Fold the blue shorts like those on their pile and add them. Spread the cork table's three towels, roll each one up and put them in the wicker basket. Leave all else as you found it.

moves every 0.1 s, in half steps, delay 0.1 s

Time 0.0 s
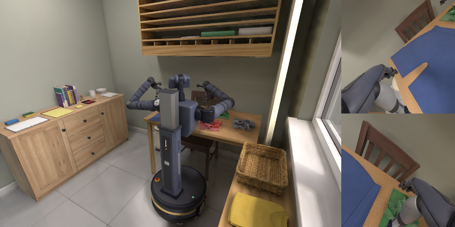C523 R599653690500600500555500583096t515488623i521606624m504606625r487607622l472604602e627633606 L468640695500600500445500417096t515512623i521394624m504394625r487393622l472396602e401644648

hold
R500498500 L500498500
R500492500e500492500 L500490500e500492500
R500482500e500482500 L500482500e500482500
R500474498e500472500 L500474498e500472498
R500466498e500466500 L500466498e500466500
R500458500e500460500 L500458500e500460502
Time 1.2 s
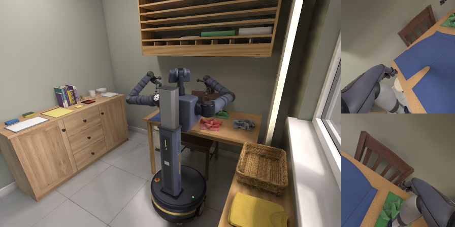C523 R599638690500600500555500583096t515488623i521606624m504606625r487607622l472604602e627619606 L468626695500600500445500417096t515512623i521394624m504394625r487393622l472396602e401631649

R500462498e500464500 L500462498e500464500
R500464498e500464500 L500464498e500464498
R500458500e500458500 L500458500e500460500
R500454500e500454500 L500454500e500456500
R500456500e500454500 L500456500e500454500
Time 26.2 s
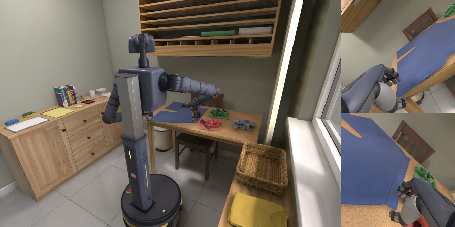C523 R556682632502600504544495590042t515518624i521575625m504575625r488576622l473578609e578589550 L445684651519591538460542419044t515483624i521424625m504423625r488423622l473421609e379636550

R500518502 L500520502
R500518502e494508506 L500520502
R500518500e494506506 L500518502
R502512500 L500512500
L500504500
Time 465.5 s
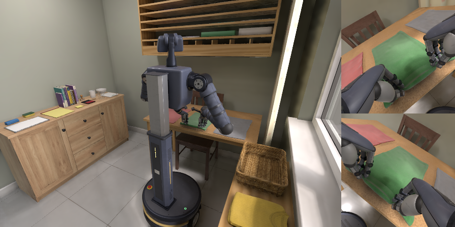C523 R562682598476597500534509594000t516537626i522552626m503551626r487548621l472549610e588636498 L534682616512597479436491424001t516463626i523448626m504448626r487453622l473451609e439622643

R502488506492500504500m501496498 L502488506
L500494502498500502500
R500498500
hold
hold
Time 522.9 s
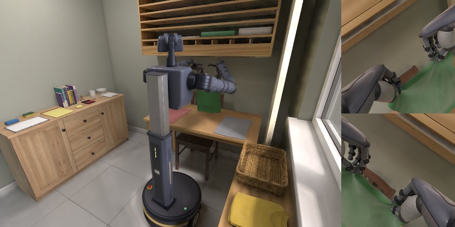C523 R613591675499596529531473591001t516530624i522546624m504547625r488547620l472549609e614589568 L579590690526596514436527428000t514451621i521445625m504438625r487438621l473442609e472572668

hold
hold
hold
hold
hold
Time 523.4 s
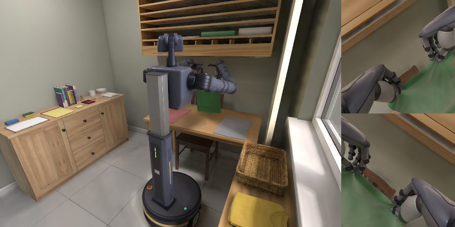C523 R613591675499596529531473591001t516530624i522546624m504547625r488547620l472549609e614589568 L579590690526596514436527428000t514451621i521445625m504438625r487438621l473442609e472572668

hold
hold
hold
hold
hold
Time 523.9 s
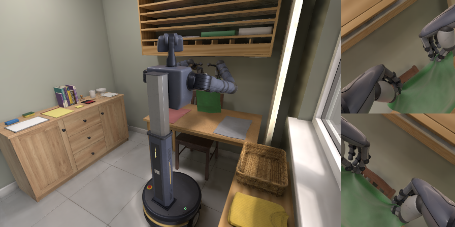C523 R613591675499596529531473591001t516530624i522546624m504547625r488547620l472549609e614589568 L579590690526596514436527428000t514451621i521445625m504438625r487438621l473442609e472572668

R493506488 L492506490
R485516479 L485514481
R481520475e511518475 L481520473e478508499
R481522473 L479524471e478510501
R478526469 L478528469e478510501
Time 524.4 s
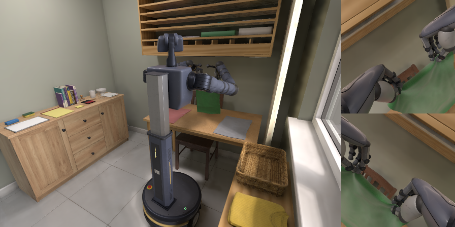C523 R611594671499596529531473591001t516530624i522546624m504547625r488547620l472549609e616592564 L576593686526596514436527428000t514451621i521445625m504438625r487438621l473442609e469573669

R476532467 L476532469e476512501
R476538465498500502500 L476536465498500502500e478520499
R474540461496500502500 L474540461496500502500e480524497
R474544457496500502500 L474544457496500502500e480522497
R474546455496500502500 L474548455496500502500
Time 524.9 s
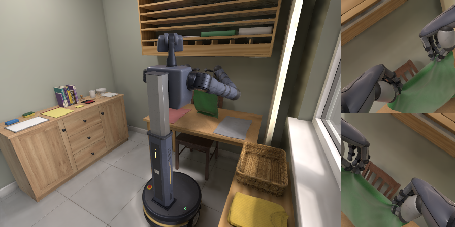C523 R604603662498596528531474591001t516530624i522546624m504547625r488547620l472549609e617599556 L570602677525596513436526428000t514451621i521445625m504438625r487438621l473442609e463578669

R476546457496500502500 L474546457496500502500
R476546457494498502500 L476546457494500502500
R476546457494498502500 L476546459494500504500
R476544459496500502500 L476544459
R476544459496500502500 L476544457496502502500
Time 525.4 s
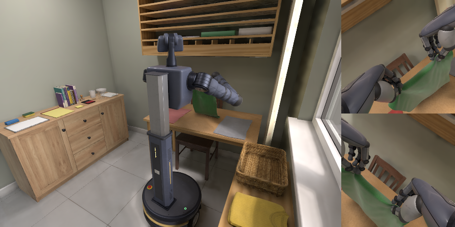C523 R597616650496597525531478592001t516530624i522546624m504547625r488547620l472549609e617607546 L563615665523597509436522426000t514451621i521445625m504438625r487438621l473442609e459585667

R476544459496500502500 L476544459496502502500
R476544459496500502500 L476544459496500502500e490518495
R476544459496500502500 L476546459496500502500e494518492
R478546459494500502500 L476546459496500502500e494522490
R476546459494500502500 L476546459496500502500
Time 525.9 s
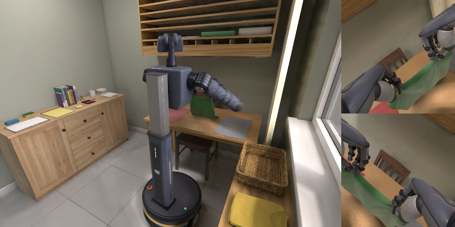C523 R591628639494597522532481593001t516530624i522545624m504547625r488547620l472549609e616613536 L556627654522597505435519426000t514451621i521445625m504438625r487438621l473442609e455591665

R476544457496500502500 L476546459496500504500
R476544459496500502500 L476544459496500504500
R476546459494498502500 L476544459496500502500
R476546459494500504500 L476546457494500502500
R476546457496500504500 L476548457494500502500
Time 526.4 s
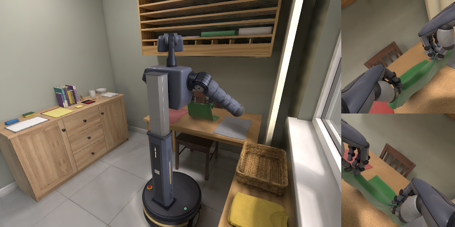C523 R584640628492598517532486594001t516530624i522545624m504547625r488547620l472549609e614618526 L550639643519598502435514426000t514451621i521445625m504438625r487438621l473442609e453599662

R476546457496500502500t500518495e494508460 L476546459496500502500e493524488
R476544459494500502500 L476546459496500504500e495522488
R478544459494500502500 L478544459494500504500e495524486
R478544461494500502500 L478542461494500502500e493526484
R478540461494500502500 L476542461494500502500e491524484
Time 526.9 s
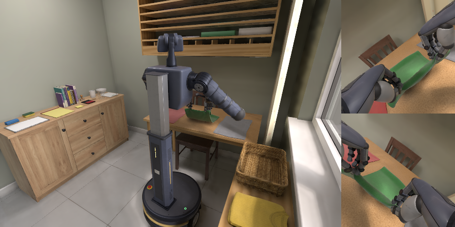C523 R578653616489599513533491594001t516530624i522546624m504547625r488547620l472549609e612621515 L543652631516599497435509425000t514451621i521445625m504438625r487438621l473442609e451606659

R478540461494500504500 L476540461494500504500
R478540461494500504500 L478540461494500504500
R478538463494500502500 L478540463494500504500
R480536463494500502500 L478538463494500504500
R480534467494500504500 L480532467494500502500
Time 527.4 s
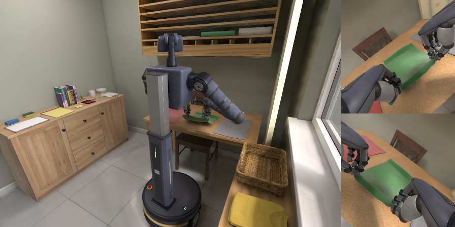C523 R572664606487599508533497594001t516530624i522546624m504547625r488547620l472549609e609623507 L537663621513599492434503425000t514451621i521445625m504438625r487438621l473442609e449613654

R482530469494500504500 L483530471494500502500
R485526473494500504500 L485526475494500504500
R487524475494500502500 L487524475494500504500e500510492
R489522479494500502500 L487522479494500502500e500506494
R489520481494500504500 L487520481494500502500
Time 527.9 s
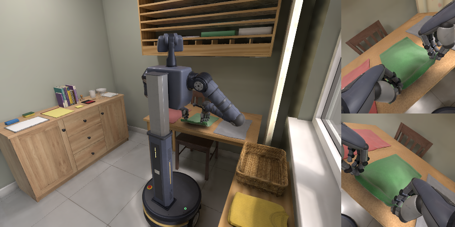C523 R567672597483599503533503594001t516530624i522546624m504547625r488547620l472549609e606624501 L532671612510599487434497425000t514451621i521445625m504438625r487438621l473442609e447617650

R489516483494500504500 L489516483496500504500
R491512484 L491512484496500504500
R496508490496498500500 L496506490
R498502496498498500500 L498502496498500500500
hold
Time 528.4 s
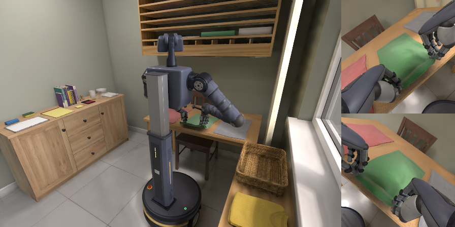C523 R564676593481598498532508594001t516530624i522545624m504547625r488547620l472549609e605624499 L530675608508598483435492425000t514451621i521445625m504438625r487438621l473442609e447619649

hold
hold
R506500510488500507500 L506502510488500507500
R513502519477502513500 L511504521477500513500
R515502527473500515500 L515504529473500515500
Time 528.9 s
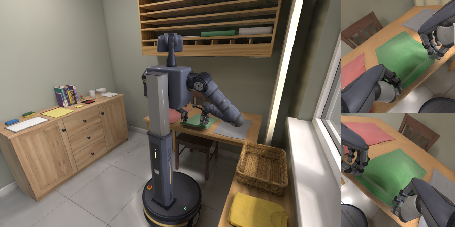C523 R565676594478597493532514594001t516530624i522545624m504547625r488547620l472549609e606624501 L530675609505597477435485425000t514451621i521445625m504438625r487438621l473442609e447618649

R515502527471500517500 L515504527473500517500m500503499
R515504527471500517500 L515504525471500517500e517470523
R515506525473500515500 L515504525471500515500e517472521
R515508525475500515500 L515506527475500513500e515480517
R515510525477500513500 L513510525477500513500
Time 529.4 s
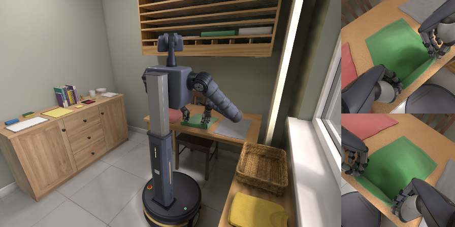C523 R568677600463587468528543586001t516530624i522545624m504547625r488547620l472549609e609624517 L534677615490587452440457433000t514451621i521445625m504438625r487438621l473442609e450611655

R513514525479500511500 L513514523479500511500
R511516521484500509500m500495498 L513516521482500509500
R507510512492500504500 L507510514
L502502504498500502500
R500500498500500500500t501519494
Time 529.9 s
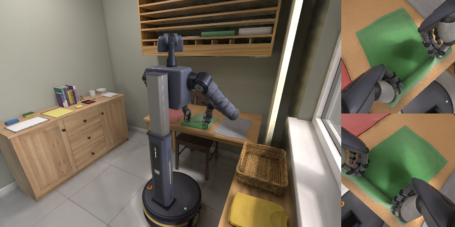C523 R571680605456578456523557579001t516529624i522545624m504546625r488547620l472549609e608625528 L537679620484578440443443441000t514451621i521445625m504438625r487438621l473442609e454609657

hold
hold
hold
R504506506504500498500 L502508506504500498500
R509512512508500496500e502496502 L505514512508500496500
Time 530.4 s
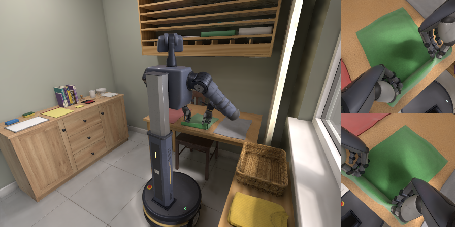C523 R571680605456579456524557579001t516529624i522545624m504546625r488547620l472549609e608625528 L537679620484579440443443440000t514451621i521445625m504438625r487438621l473442609e454609657

R507512514510500494500 L507514512512500493500
R507506512514500491500 L506508510514500493500
L502502506510500496500
L500500502
hold
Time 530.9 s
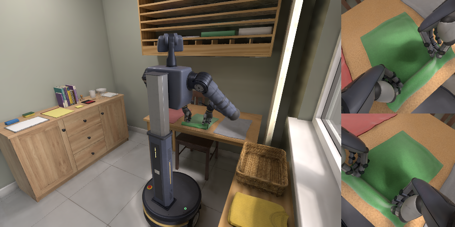C523 R573682607461584463526549583001t516529624i522545624m504546625r488547620l472549609e608625527 L538682623488584448441451436000t514451621i521445625m504438625r487438621l473442609e454610656

hold
hold
hold
R500502502508500496500t501517495i498495498m501498498r500502501l500501501 L504502506506500496500t503496499i499505498r500499500l499499500
R502504504514500491500t500507498i499507502m500509501r499512502l498508502 L509504512514500491500t502508502i500496500m500497500r500495501l499493501
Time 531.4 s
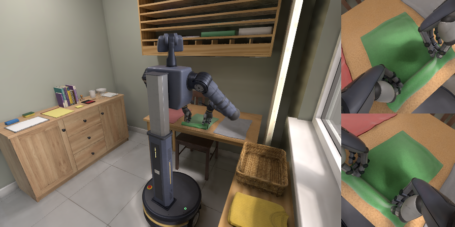C523 R573682608461585464526548584001t516529624i522545624m504546625r488547621l472549609e608625527 L538682623488585448441452435000t514451621i521445625m504438625r487438621l473442609e454610656

R500502502519500489500t499495500i499522503m500521501r499524502l499519501 L509504512519500489500t502523503i500489500m500490500r500489501l500489501
R498500500523500487500t499489500i500525502m500523501r500524500l501525500 L508500510523500487500t501529504i500484501m500488501r500489501l500488500
R498500500523500487500t500487501i500523499m500515500r500515499l502518499 L508500510523500485500t500522502i500485501r500492500l501492499
R498500500523500487500t500493500i500512498m500510499r500506499 L506500510523500485500m500496500l501492499
R498500500523500487500r500502500l501503499 L504498506523500487500l500494499e494508494
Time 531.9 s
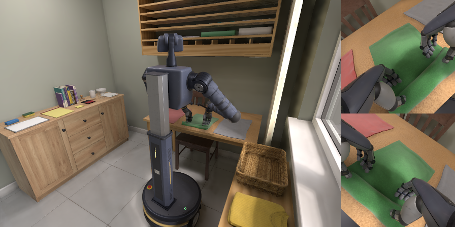C523 R573683609471594481531528591036t515520624i521572626m504570626r487574622l472575610e607626520 L541683627498594465436472428037t515479625i521428626m504427625r487426622l473429610e452612655

R498498500521500489500i500501500 L502496502521500489500
R498494500520500491500 L504494496517500489500
R496488498516502493500 L504490492513498487500
R494484494512502497500 L501486490507498490500
R494482492508502502500 L499484490504498494500
